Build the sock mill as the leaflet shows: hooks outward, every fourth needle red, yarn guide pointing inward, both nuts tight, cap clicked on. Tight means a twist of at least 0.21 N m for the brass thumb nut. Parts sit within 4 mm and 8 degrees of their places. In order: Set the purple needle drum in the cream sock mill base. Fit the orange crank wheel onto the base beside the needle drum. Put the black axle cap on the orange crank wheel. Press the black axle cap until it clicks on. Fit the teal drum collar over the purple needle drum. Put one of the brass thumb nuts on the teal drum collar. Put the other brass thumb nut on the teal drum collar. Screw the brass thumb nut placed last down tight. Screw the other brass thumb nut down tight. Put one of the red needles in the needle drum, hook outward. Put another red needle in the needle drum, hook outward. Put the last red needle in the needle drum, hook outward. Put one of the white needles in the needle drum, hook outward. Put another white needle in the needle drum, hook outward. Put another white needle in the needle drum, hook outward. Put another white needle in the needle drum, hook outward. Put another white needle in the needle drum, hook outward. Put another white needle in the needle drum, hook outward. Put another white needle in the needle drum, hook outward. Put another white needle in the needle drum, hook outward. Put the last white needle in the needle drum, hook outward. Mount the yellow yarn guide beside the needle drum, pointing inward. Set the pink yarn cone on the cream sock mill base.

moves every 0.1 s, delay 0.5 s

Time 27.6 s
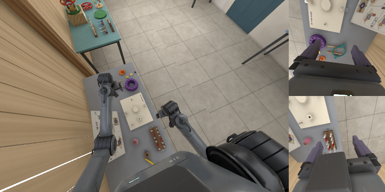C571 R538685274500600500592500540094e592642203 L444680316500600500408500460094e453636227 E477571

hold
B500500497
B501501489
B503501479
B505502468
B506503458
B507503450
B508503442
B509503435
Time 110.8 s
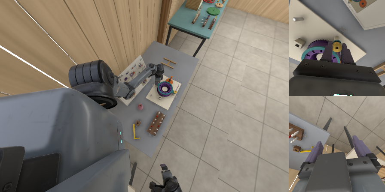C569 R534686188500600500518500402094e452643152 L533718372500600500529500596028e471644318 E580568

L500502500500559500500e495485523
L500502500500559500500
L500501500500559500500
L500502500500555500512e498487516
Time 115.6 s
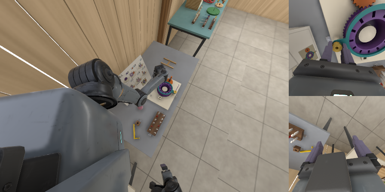C569 R534686188500600500518500402094e452643151 L532719372500600500559500419028e492644302 E580568

L500500501500559500500
L500500500500560500500
L500500500500560500500
L500500500500559500500
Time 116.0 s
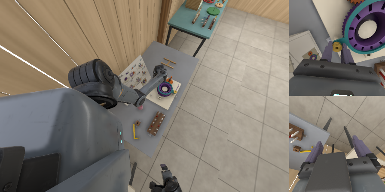C569 R534686188500600500518500402094e452643152 L532719372500600500526500404028e487645302 E580568

L500500500500559500500
L500500500500560500500
L500500500500559500500
L500500500500559500500
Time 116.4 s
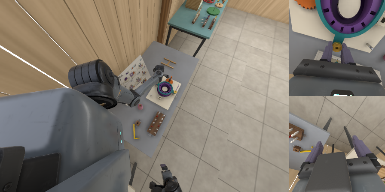C569 R534686188500600500518500402094e452643151 L532719372500600499441500419028e480647302 E580568

L500500500500560500500
L500500500500560500500
L500500500500559500500e494497514
L500500500500559500500
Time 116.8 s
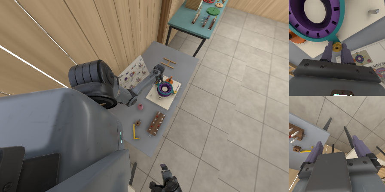C569 R534686188500600500518500402094e452643152 L532719372500600499400500496028e476648303 E580568

L499500500500560500500
L499500500500559500500
L500500500500559500500
L500500501500560500500
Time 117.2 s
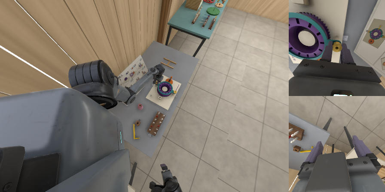C569 R534686188500600500518500402094e452643152 L533719372499600500434500575028e473647308 E580568

L500500501500560500500
L500500501500559500500
L500500501500559500500
L500500501500559500500
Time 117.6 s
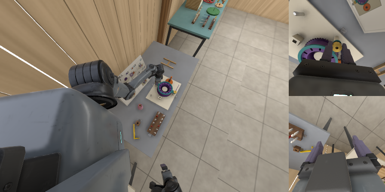C569 R534686188500600500518500402094e452643152 L533719372500600500518500598028e471645316 E580568

L500500501500559500500
L500500501500559500500e495485523
L500500501500559500500
L500500501500560500500
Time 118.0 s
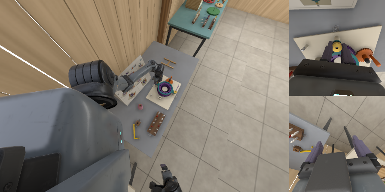C569 R534686188500600500518500402094e452643152 L533719372500600500588500547028e469640328 E580568

L500500501500556500512e498487516
L500500501500534500500
L500500501500512500500
hold
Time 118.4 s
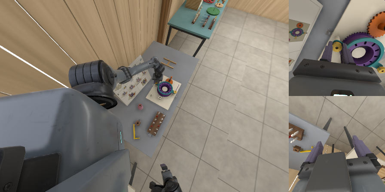C569 R534686188500600500518500402094e452643152 L533719372500600500592500461028e467633339 E580568

L500500500500496500500
L500500499500475500500
L500500499500453500500
L500501500500444500500e501515481
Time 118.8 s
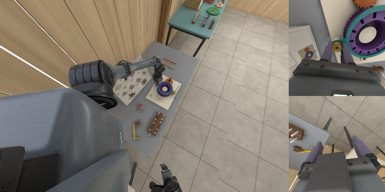C569 R534686188500600500518500402094e452643151 L532719372500600500559500420040e466629344 E580568

L500501500500442500500
L499500499500442500500
L500500500501442500500e504515475
L500500501500442500500
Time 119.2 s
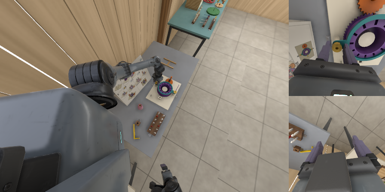C569 R534686188500600500518500402094e452643151 L533719372500600500585500447040e466631341 E580568

L501500499500442500500
L501500500500442501500
L500500500500442501500
L500500500501442500500
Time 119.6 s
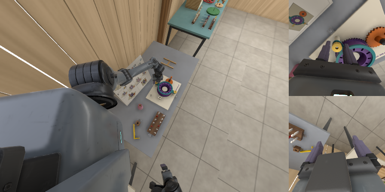C569 R534686188500600500518500402094e452643151 L532719372500600500594499533040e468638331 E580568

L500500500501442500500
L500500500500442500500
L500500500500442500500
L500500500501443501500
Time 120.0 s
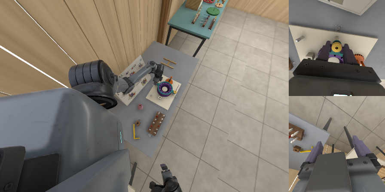C569 R534686188500600500518500402094e452643151 L532719372500600500533500594040e471644320 E580568

L500500500501443501500
L500500500500442500500
L501500500500442500500
L501500500501443500500
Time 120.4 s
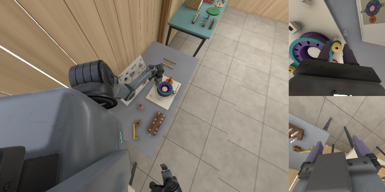C569 R534686188500600500518500402094e452643151 L532719372500600499446501584040e473647310 E580568

L500500501501443500500
L500500501500442500500
L500500500500442500500
L500500500500442501500
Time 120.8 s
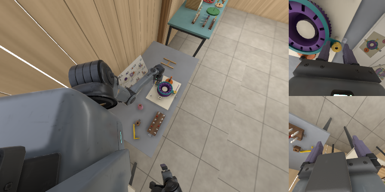C569 R534686188500600500518500402094e452643151 L532719371500600499401500511040e475648304 E580568

L500500500500442501500
L500500501501442501500
L500500500500442500500
L500500500500443500500e518495500
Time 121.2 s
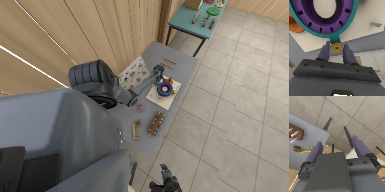C569 R534686188500600500518500402094e452643151 L532719372501600499429500429040e479648302 E580568

L500500500500447501460
L499500500500467501500
hold
L500500500500499500500
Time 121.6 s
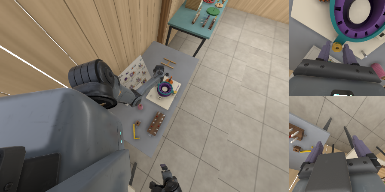C569 R534686188500600500518500402094e452643151 L532719372501600500511500401040e486646301 E580568

L500500500
hold
hold
hold
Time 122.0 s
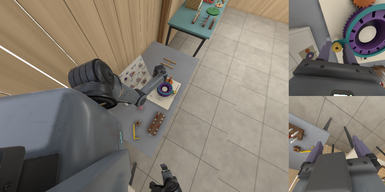C569 R534686188500600500518500402094e452643151 L532719372500600500559500419040e491644301 E580568

L500500501500525500500
L500500501500550500500
L500500501500558500500
L500500500500559500500
L500500500500559500500
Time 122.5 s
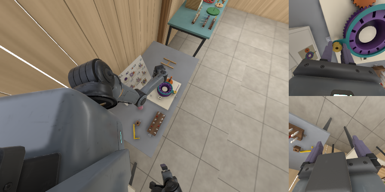C569 R534686188500600500518500402094e452643151 L532719372500600500559500419028e491644301 E580568

L500500500500559500500
L500500500500559500500
L500500500500559500500
L500500500500559500500
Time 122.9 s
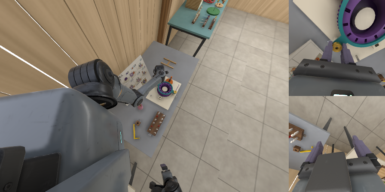C569 R534686188500600500518500402094e452643152 L532719372500600499493499400028e483647302 E580568

L500500500500560500500
L500500500500559500500
L500500500500558499500
L500500500500559499500
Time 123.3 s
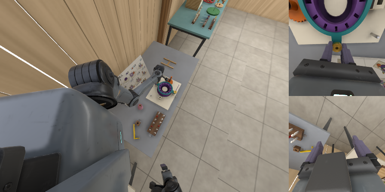C569 R534686188500600500518500402094e452643151 L532719372500600499418499443028e477648302 E580568

L500500500500559500500e494497515
L500500500500558500500
L500500500500558500500
L500500500500559500500
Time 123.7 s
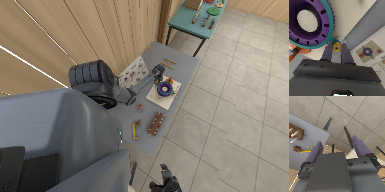C569 R534686188500600500518500402094e452643151 L532719372499600500404499529028e474648305 E580568

L500500501500559500500
L500500501500559500500
L500500501500559500500
L500500501500558500500
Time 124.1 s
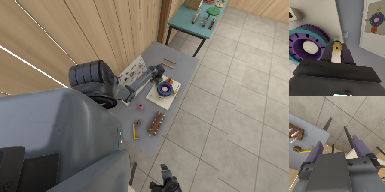C569 R534686188500600500518500402094e452643151 L533719372500600500463500593028e472646312 E580568

L500500501500558500500
L500500501500559500500
L500500501500558500500
L500500501500558500500e496486522
